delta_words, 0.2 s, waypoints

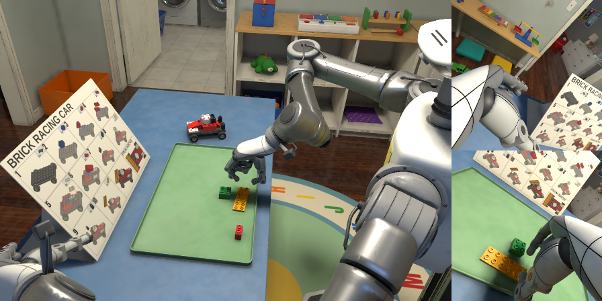R 68 644 799, -4 100 1, -97 -4 22, 18, tips 16 27 122, 17 75 124, 6 47 80, -11 43 72. L -275 464 407, 2 40 92, 96 -26 9, 104, tips 9 10 133, 25 -112 135, 6 -113 135, -11 -113 131. Camera 1459, 1 56 83, 100 -2 0

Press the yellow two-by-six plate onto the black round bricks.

R right 2 down 1 near 6 ccw 1 open 1t499500500i500499500m500500500r500501500 L right 0 tipaway 0
